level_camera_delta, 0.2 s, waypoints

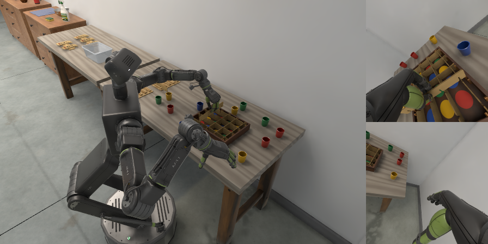R 121 720 665, 0 100 0, 98 0 22, 96, tips 15 -12 123, 21 106 124, 4 106 125, -13 107 122, -28 104 102. L 174 911 1286, 5 100 4, -69 1 72, 0, tips 15 -40 124, 24 -52 125, 5 -53 125, -10 -43 56, -22 -42 51. Base. Camera 1012, 0 62 79, 100 0 0

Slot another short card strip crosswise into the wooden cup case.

R500500500 L500504500498501499500t502483493i498509496m500508496r500500500l500500500 B500500500
